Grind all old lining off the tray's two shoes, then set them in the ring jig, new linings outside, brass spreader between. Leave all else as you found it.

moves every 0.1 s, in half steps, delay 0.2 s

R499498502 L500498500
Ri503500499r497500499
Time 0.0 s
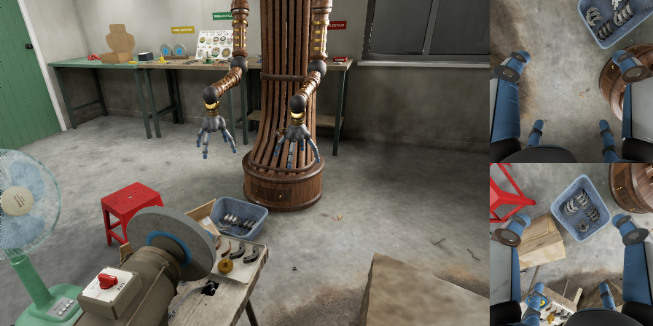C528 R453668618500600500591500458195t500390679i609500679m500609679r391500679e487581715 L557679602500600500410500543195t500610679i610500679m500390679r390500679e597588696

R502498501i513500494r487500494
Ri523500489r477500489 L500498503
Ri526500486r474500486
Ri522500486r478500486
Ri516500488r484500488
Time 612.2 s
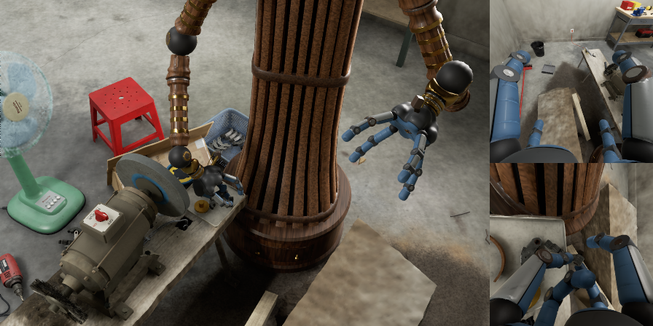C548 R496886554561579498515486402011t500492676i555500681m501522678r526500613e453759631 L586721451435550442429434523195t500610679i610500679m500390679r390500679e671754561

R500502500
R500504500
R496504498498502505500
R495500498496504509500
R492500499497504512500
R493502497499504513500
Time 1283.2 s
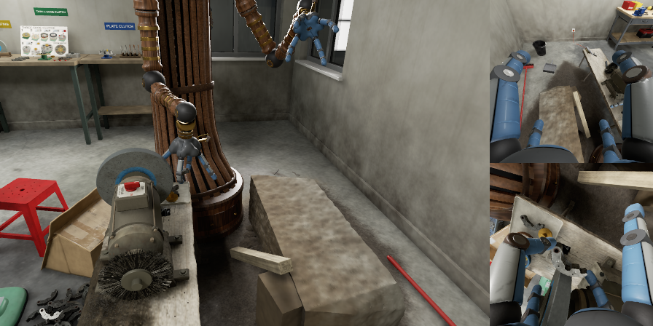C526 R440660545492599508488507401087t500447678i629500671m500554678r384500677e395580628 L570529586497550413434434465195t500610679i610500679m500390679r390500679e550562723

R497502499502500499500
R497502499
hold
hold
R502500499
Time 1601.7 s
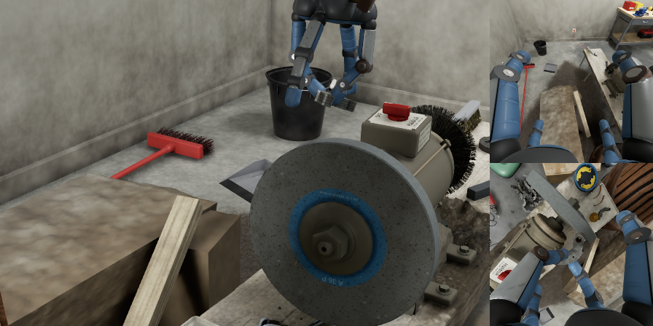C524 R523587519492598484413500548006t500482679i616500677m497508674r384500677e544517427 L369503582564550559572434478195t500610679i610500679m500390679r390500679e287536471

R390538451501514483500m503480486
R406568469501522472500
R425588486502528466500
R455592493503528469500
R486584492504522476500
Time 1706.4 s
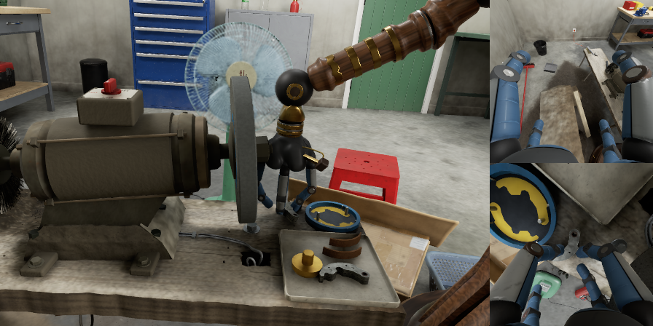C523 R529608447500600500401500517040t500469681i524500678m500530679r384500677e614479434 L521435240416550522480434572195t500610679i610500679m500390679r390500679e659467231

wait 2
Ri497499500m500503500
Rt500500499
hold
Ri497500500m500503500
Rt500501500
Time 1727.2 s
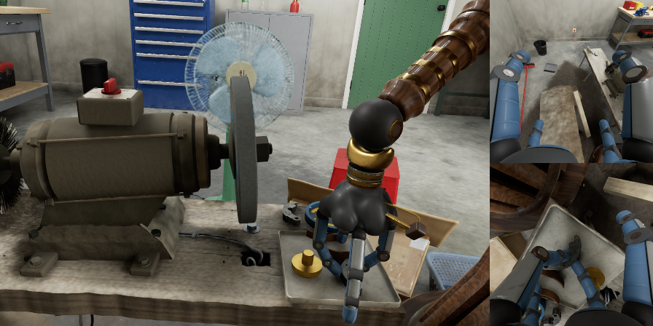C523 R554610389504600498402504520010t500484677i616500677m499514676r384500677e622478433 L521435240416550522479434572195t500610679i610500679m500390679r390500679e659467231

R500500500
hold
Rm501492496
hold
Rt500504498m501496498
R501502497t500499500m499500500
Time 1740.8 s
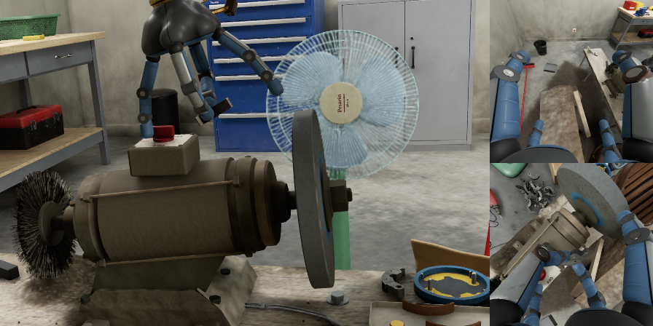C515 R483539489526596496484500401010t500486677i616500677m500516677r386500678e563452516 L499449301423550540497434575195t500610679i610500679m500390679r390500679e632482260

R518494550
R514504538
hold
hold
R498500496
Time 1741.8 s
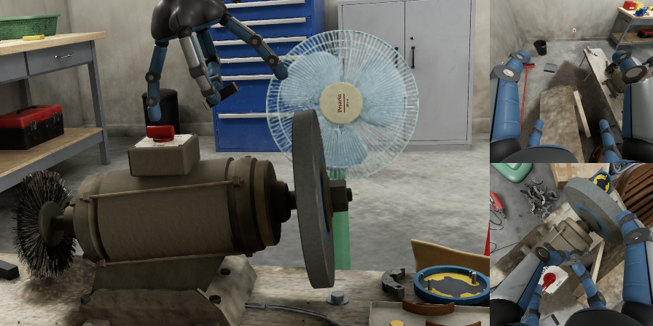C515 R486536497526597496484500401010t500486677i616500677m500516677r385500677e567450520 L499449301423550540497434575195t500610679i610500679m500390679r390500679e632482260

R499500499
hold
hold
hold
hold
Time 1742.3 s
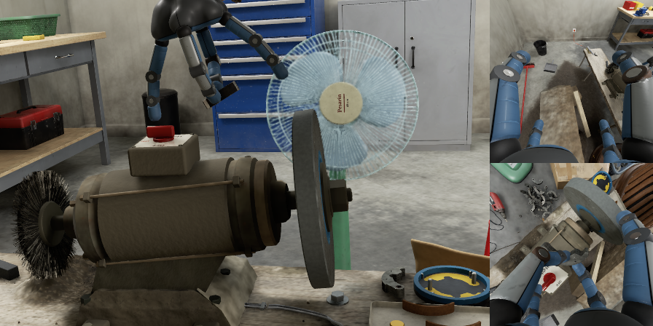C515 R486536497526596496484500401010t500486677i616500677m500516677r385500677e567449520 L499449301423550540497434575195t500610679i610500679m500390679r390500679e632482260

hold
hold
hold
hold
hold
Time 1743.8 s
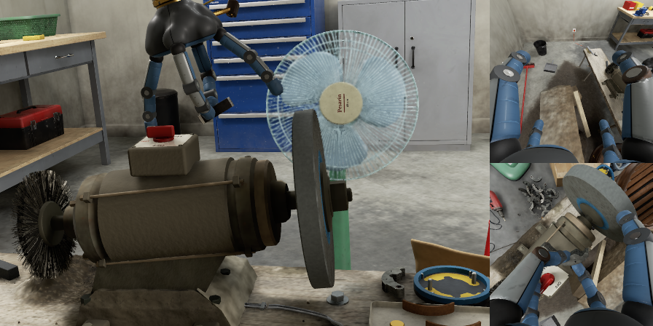C515 R483542494526596496482501402010t500486677i616500677m499516677r388492678e563451516 L499449301423550540497434575195t500610679i610500679m500390679r390500679e632482260

R505500463
R509496467
R509490479
R504470493
R496454502
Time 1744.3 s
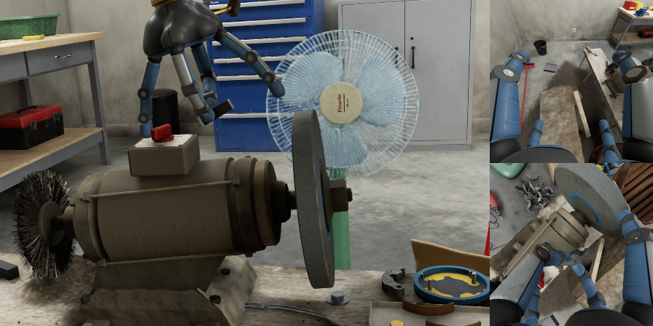C515 R484541486526597496483500401010t500486677i616500677m499516677r384499677e563453515 L499449301423550540496434575195t500610679i610500679m500390679r390500679e632482260

R496466502
hold
hold
hold
Rm500476485
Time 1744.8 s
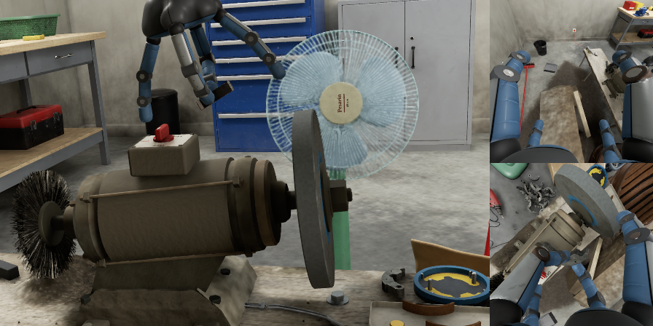C515 R484534487526597496484500401010t500486677i616500677m499516677r385500677e564450517 L499449301423550540497434575195t500610679i610500679m500390679r390500679e632482260

hold
R518500484501504501500e527516503
R555498453507512507500e565536507
R587496428512518511500
R598492419512520511500
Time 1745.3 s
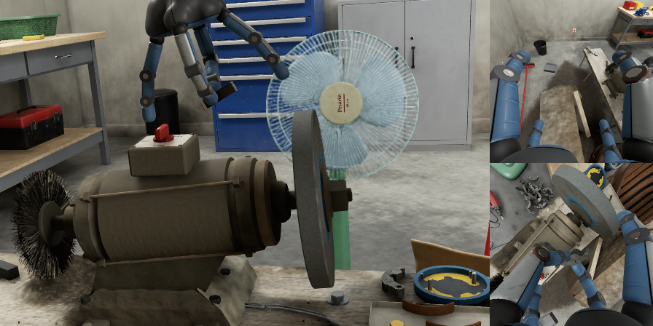C515 R489534483524597497480502402010t500486677i616500677m499516677r385500677e570454517 L499449301423550540497434575195t500610679i610500679m500390679r390500679e632482260

R600494418512522508500
R597496418512522508500
R594500418512524511500e576536489
R590508417513528512500e555516500
R574522419514536511500e536520488
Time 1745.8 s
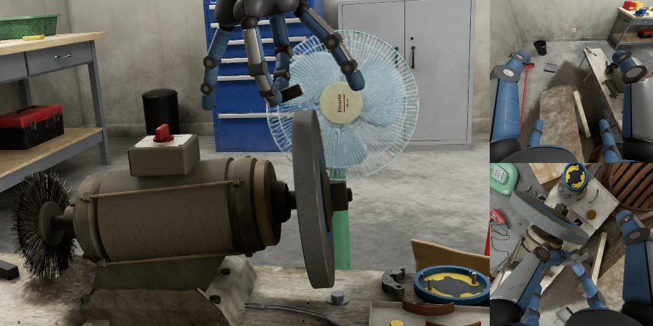C515 R516532462511599505459509409010t500486677i616500677m500516677r385500677e592466516 L499449301423550540497434575195t500610679i610500679m500390679r390500679e632482260

R542542430517548511500
R517558436519554515500
R507564440520556516500
R503552453515546514500
R501526473507522507500
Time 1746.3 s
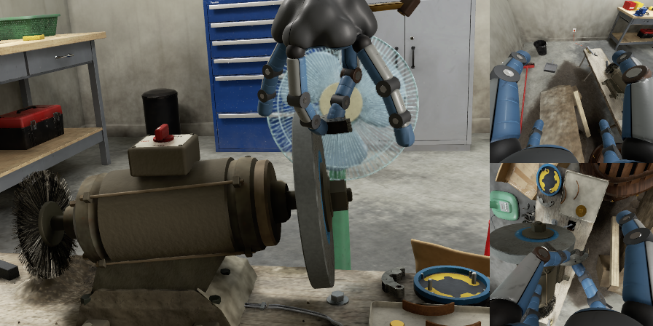C515 R526544444502598518422513438010t500486677i616500677m500516677r385500677e598478502 L499449301423550540496434575195t500610679i610500679m500390679r390500679e632482260

hold
R499502499500500500500
hold
hold
hold
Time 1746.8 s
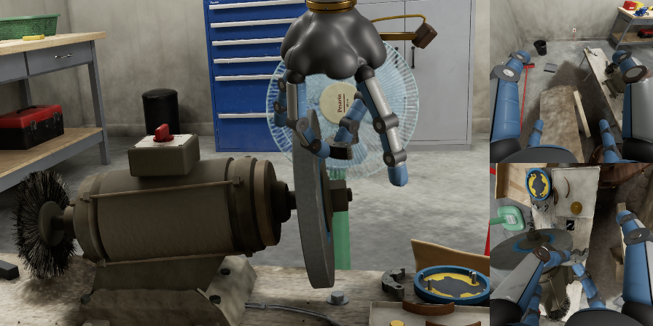C515 R527547441501598521416512447010t500486677i616500677m500516677r385500677e599482497 L499449301423550540497434575195t500610679i610500679m500390679r390500679e632482260

hold
hold
hold
hold
R496526510501494499500m501476485e503486523
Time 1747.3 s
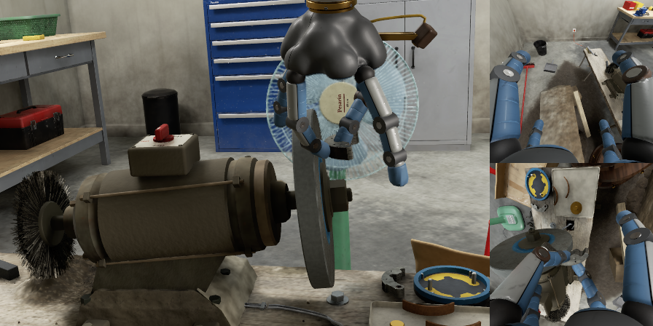C515 R527547441501598521416512447010t500486677i616500677m500516677r385500677e599482497 L499449301423550540497434575195t500610679i610500679m500390679r390500679e632482260

R495550523501490499500e507480531
R495558528500490497500e509482531
R497552527500490497500
R495536526
R495520523500498500500
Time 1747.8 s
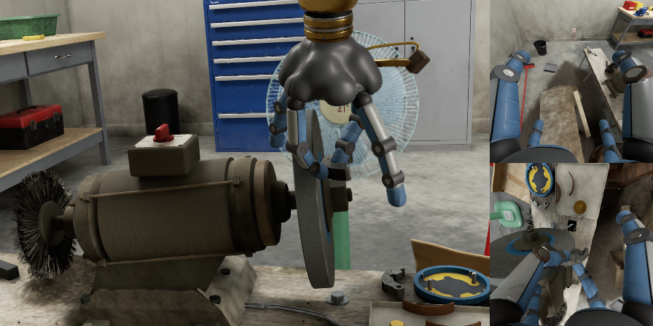C515 R526558447501598521420514441010t500486677i616500677m500516677r385500677e599479502 L499449301423550540497434575195t500610679i610500679m500390679r390500679e632482260

R497508511
hold
hold
hold
hold
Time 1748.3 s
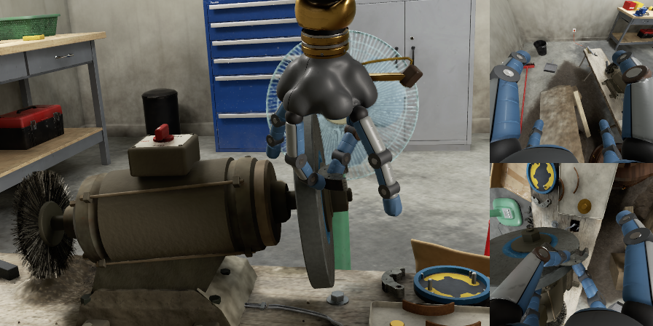C515 R525561450501598521421513440010t500486677i616500677m500516677r385500677e600478503 L499449301423550540497434575195t500610679i610500679m500390679r390500679e632482260

hold
hold
hold
hold
hold
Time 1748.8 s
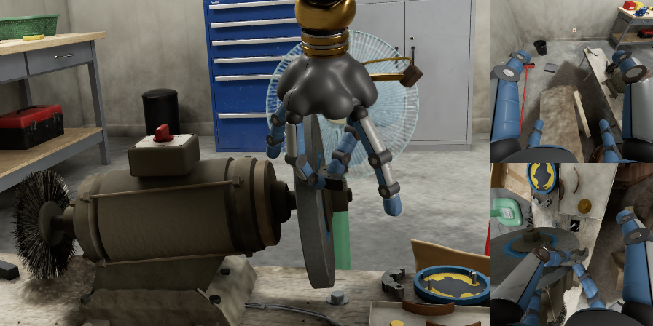C515 R525561450501598521421513440010t500486677i616500677m500516677r385500677e600478503 L499449301423550540497434575195t500610679i610500679m500390679r390500679e632482260

R499502499
hold
hold
hold
hold
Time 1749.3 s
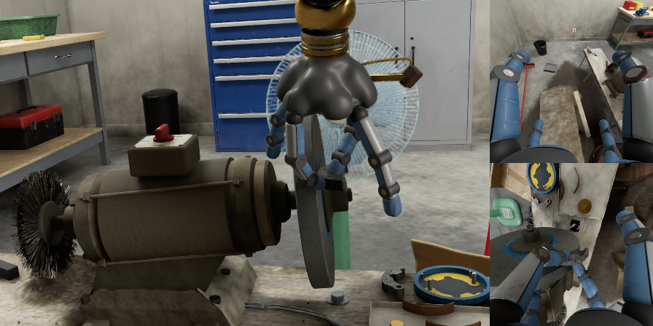C515 R525561450501598521421513440010t500486677i616500677m500516677r385500677e600478503 L499449301423550540497434575195t500610679i610500679m500390679r390500679e632482260

hold
hold
hold
R493500499
R489502500
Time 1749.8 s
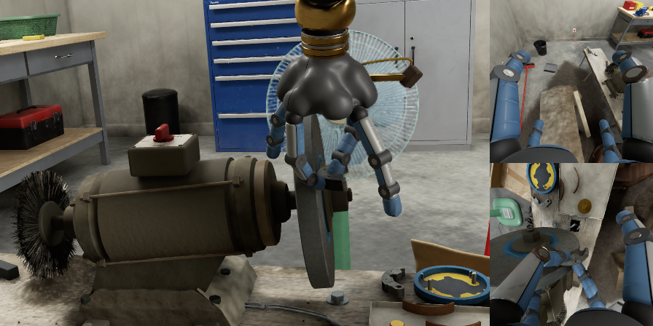C515 R525561450501598521421513440010t500486677i616500677m500516677r385500677e600478503 L499449301423550540497434575195t500610679i610500679m500390679r390500679e632482260

R490502499
R491502497
Rt500517489m500475483
hold
hold
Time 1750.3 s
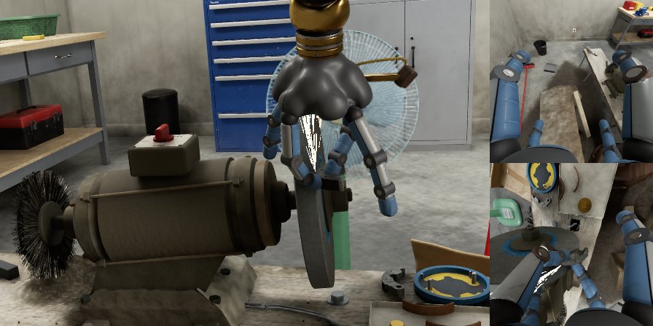C515 R524561450501598521421514441009t500485677i616500677m499514676r385500677e599479502 L500449301423550540497434575195t500610679i610500679m500390679r390500679e632482260

R496502499
Rt500520488m503479486
hold
hold
hold
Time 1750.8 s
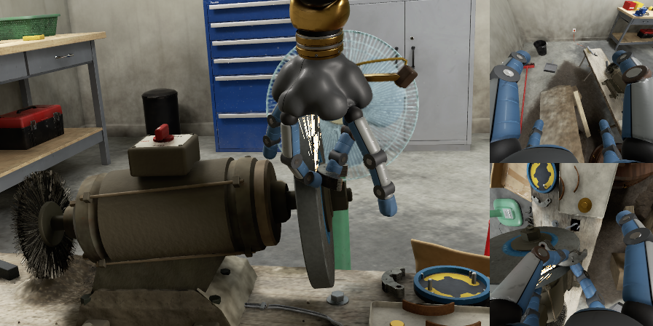C515 R524561450501598521421514441009t500483678i616500677m497512675r385500677e599479502 L499449301423550540497434575195t500610679i610500679m500390679r390500679e632482260

hold
hold
hold
hold
R500500497
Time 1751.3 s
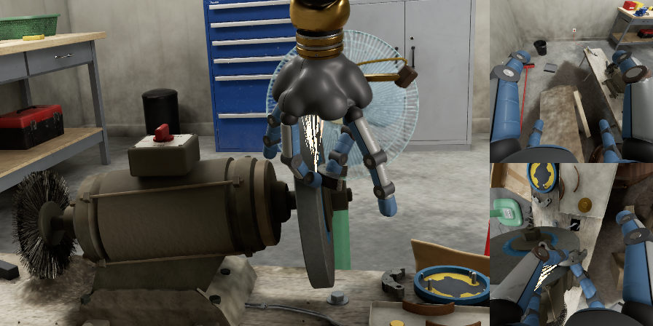C515 R524561450501598521421514441009t500483678i616500677m497512675r385500677e599479502 L499449301423550540497434575195t500610679i610500679m500390679r390500679e632482260

R505500494
R507494484
R504488476
R501492482
R500498492
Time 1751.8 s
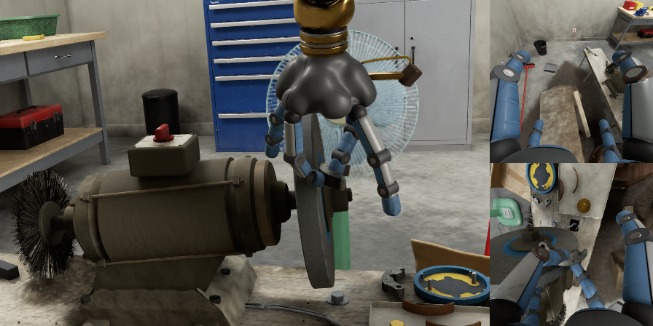C515 R525559448501598521421513440009t500483678i616500677m498512675r385500677e599479502 L499449301423550540497434575195t500610679i610500679m500390679r390500679e632482260

hold
hold
hold
hold
hold
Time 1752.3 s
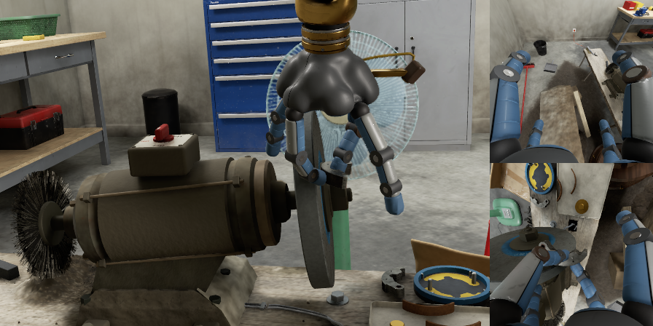C515 R525559447501598521421513440009t500483678i616500677m498512675r385500677e599479501 L499449301423550540497434575195t500610679i610500679m500390679r390500679e632482260

hold
hold
hold
hold
hold
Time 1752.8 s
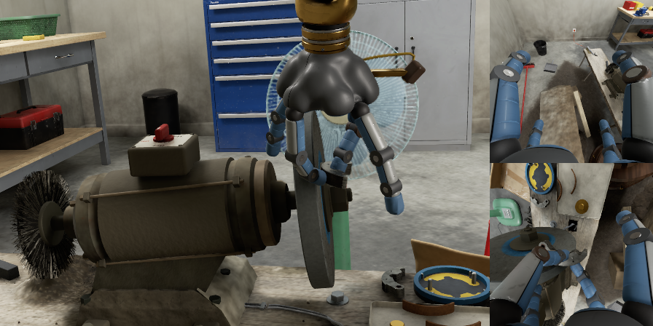C515 R525559447501598521421513440009t500483678i616500677m498512675r385500677e599479501 L499449301423550540497434575195t500610679i610500679m500390679r390500679e632482260

hold
hold
hold
hold
hold
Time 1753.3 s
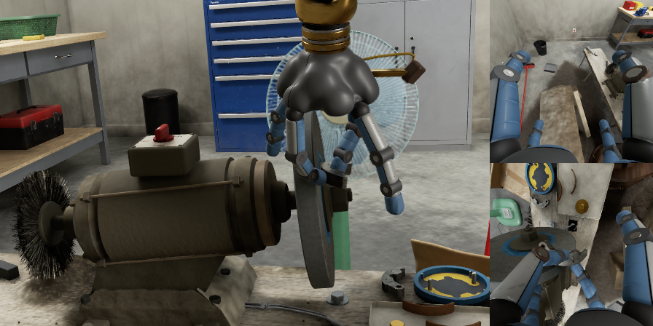C515 R525559447501598521421513440009t500483678i616500677m498512675r385500677e599479501 L499449301423550540497434575195t500610679i610500679m500390679r390500679e632482260

hold
hold
hold
hold
hold
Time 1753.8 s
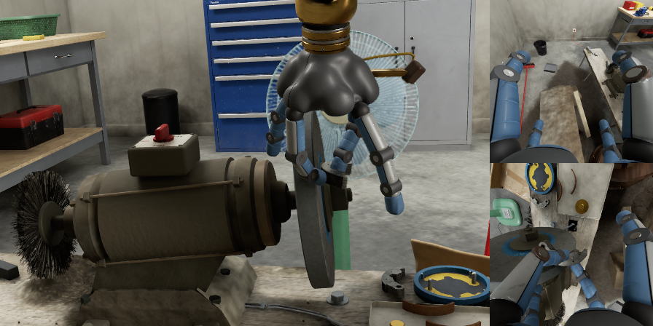C515 R525559447501598521421513440009t500483678i616500677m498512675r385500677e599479501 L499449301423550540497434575195t500610679i610500679m500390679r390500679e632482260

hold
hold
hold
hold
hold
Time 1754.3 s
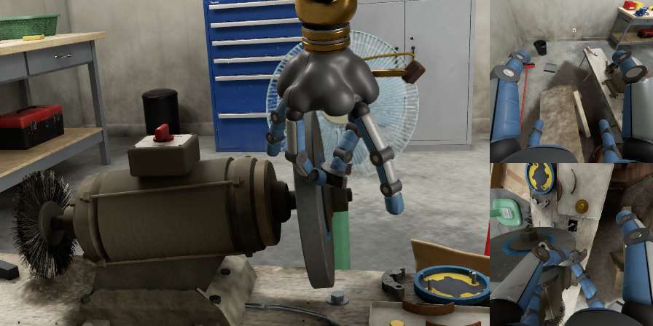C515 R525559447501598521421513440009t500483678i616500677m498512675r385500677e599479501 L499449301423550540497434575195t500610679i610500679m500390679r390500679e632482260

hold
hold
hold
hold
hold
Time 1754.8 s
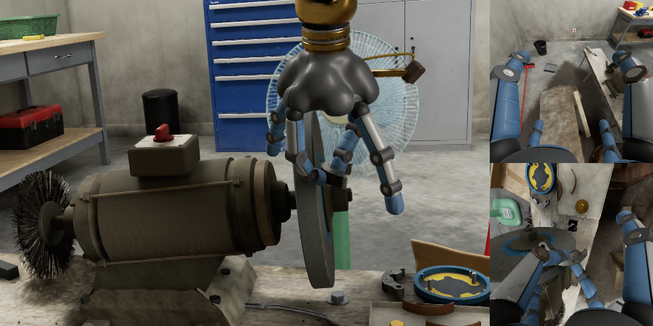C515 R525559447501598521421513440009t500483678i616500677m498512675r385500677e599479501 L499449301423550540497434575195t500610679i610500679m500390679r390500679e632482260

hold
hold
hold
hold
hold
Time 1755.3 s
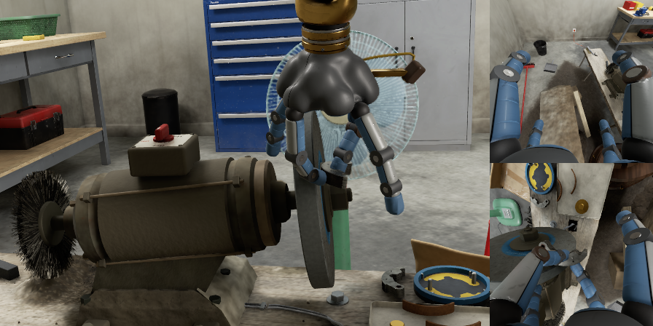C515 R525559447501598521421513440009t500483678i616500677m498512675r385500677e599479501 L499449301423550540497434575195t500610679i610500679m500390679r390500679e632482260

hold
hold
hold
hold
hold
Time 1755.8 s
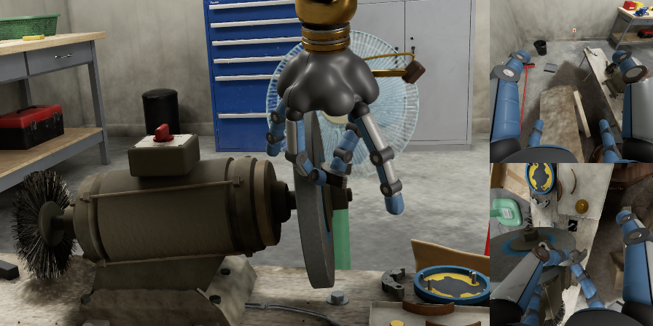C515 R525559447501598521421513440009t500483678i616500677m498512675r385500677e599479501 L499449301423550540497434575195t500610679i610500679m500390679r390500679e632482260

hold
hold
hold
hold
hold
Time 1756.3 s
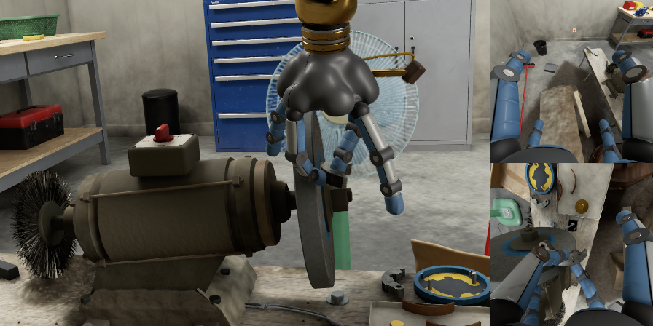C515 R525559447501598521421513440009t500483678i616500677m498512675r385500677e599479501 L499449301423550540497434575195t500610679i610500679m500390679r390500679e632482260

hold
hold
hold
hold
hold
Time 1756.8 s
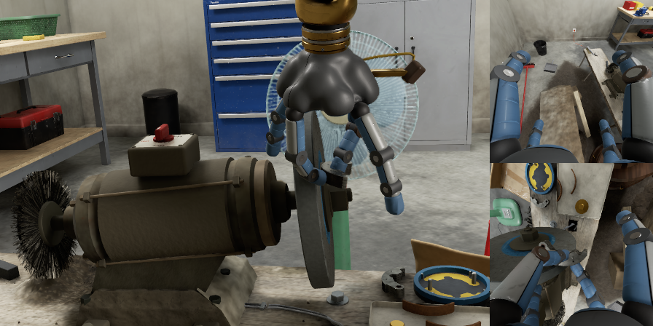C515 R525559447501598521421513440009t500483678i616500677m498512675r385500677e599479501 L499449301423550540497434575195t500610679i610500679m500390679r390500679e632482260

hold
hold
hold
hold
hold
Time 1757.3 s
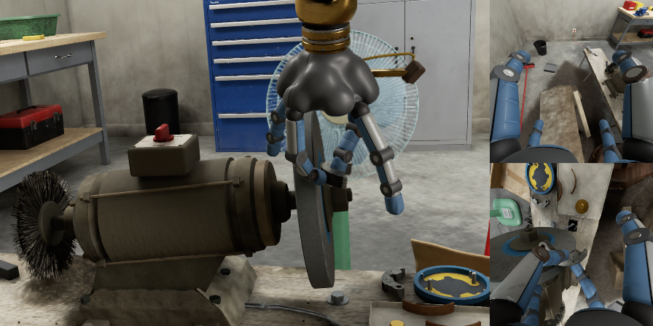C515 R525559447501598521421513440009t500483678i616500677m498512675r385500677e599479501 L499449301423550540497434575195t500610679i610500679m500390679r390500679e632482260

hold
hold
hold
hold
hold
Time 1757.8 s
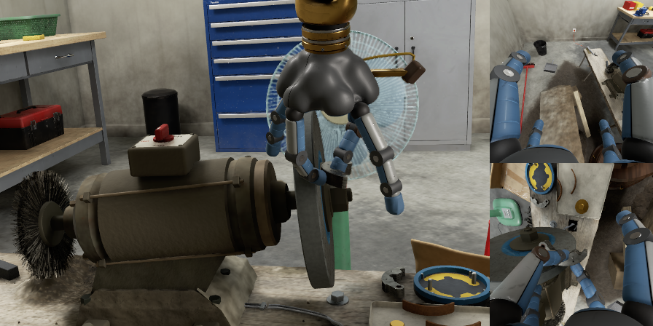C515 R525559447501598521421513440009t500483678i616500677m498512675r385500677e599479501 L499449301423550540497434575195t500610679i610500679m500390679r390500679e632482260

hold
hold
hold
hold
hold
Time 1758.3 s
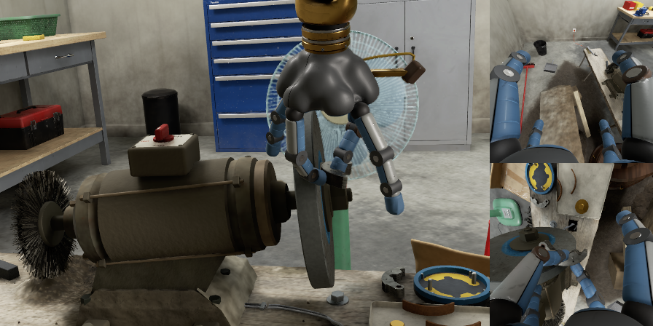C515 R525559447501598521421513440009t500483678i616500677m498512675r385500677e599479501 L499449301423550540497434575195t500610679i610500679m500390679r390500679e632482260

hold
hold
hold
hold
hold
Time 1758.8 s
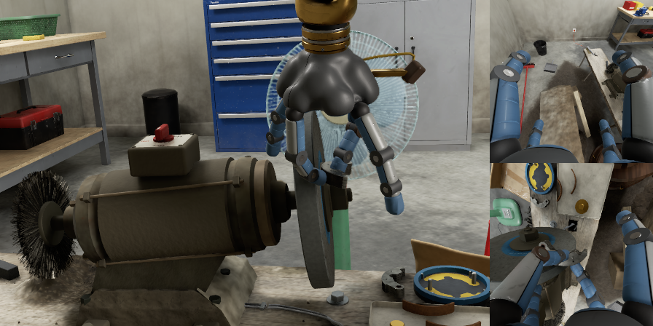C515 R525559447501598521421513440009t500483678i616500677m498512675r385500677e599479501 L499449301423550540497434575195t500610679i610500679m500390679r390500679e632482260

R507468487e503490511
R516438477500496500500e503488517
R526434478496476499500e505472538
R536448488491456495500e506454561
R542460499490442493500e506434580
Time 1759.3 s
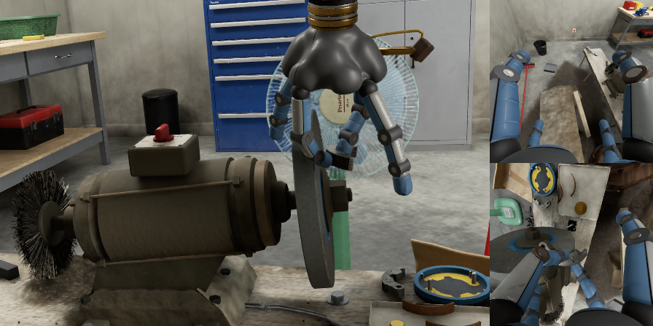C515 R529549443499598520426512434009t500483678i616500677m498512675r385500677e599477504 L499449301423550540497434575195t500610679i610500679m500390679r390500679e632482260

R543470504489434495500e508422587
R541472506490430496500e515418583
R543472504490430499500e544436564
R544474506492430500500e578460543
R541476506493436502500e589470532
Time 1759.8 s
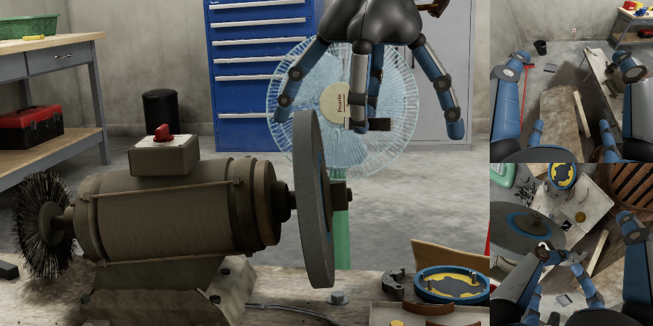C515 R540539444493599508477506403009t500484678i616500677m498512675r385500677e601460523 L499449301423550540497434575195t500610679i610500679m500390679r390500679e632482260

R526484502496460502500e561478520
hold
hold
hold
hold
